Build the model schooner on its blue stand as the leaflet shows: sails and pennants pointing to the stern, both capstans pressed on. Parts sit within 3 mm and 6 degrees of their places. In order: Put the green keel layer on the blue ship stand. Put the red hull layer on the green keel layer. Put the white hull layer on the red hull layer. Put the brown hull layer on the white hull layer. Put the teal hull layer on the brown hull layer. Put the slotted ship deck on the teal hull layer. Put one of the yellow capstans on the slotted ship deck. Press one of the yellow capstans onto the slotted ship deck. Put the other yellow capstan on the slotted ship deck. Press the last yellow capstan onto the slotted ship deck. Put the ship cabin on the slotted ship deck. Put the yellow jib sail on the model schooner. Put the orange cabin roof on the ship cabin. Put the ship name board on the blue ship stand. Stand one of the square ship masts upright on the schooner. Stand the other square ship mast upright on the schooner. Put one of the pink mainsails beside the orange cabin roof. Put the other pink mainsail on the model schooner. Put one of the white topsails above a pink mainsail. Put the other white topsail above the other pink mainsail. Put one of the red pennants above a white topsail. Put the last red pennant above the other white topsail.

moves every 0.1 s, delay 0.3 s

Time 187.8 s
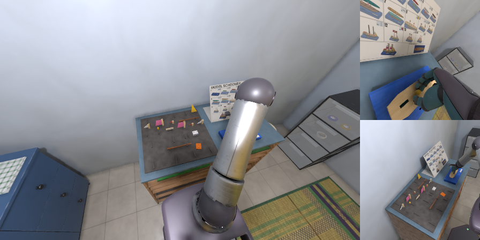C548 R603678387500600500569500572018t515530625i524564626m506563626r490540566l479539560e555555321 E484547

R499501495t500501499i500493499m500499499
R499500495t500500499i500493499
R499499495t500504499i499499499m500496498l500500499
Rr500500499
Rr500500498l500500498
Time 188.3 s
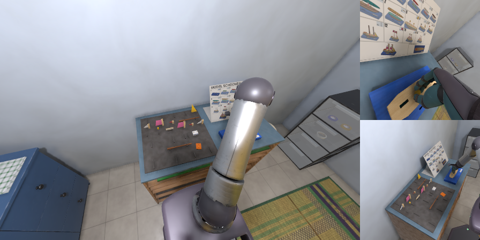C548 R603678387500600500569500572007t515534624i525554626m506559626r490540566l479539560e554554321 E484547

Rm500498499
Ri500499500
hold
Rm500498500
Rm500499500
Rt500501500
R500503495t500499500i500501500m500501500
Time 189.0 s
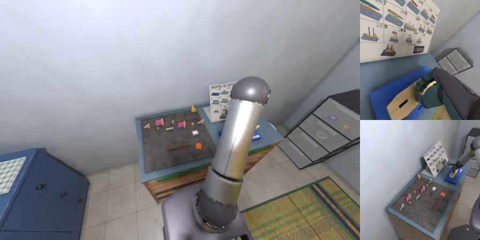C548 R603677387500600500569500572004t515536625i524555626m506557626r490540564l478539558e551554321 E484547

R500501495t500496500i500504500m500504500e478510517
R499499496t500494500i500506500m500506500
R497490497t500494500i500510500m500507500r500500501l500500501
R491483498i500507500m500504500
R473485499501503499500i500503500r500500502
R454492502501505499500l501500501
R438500504501507499500
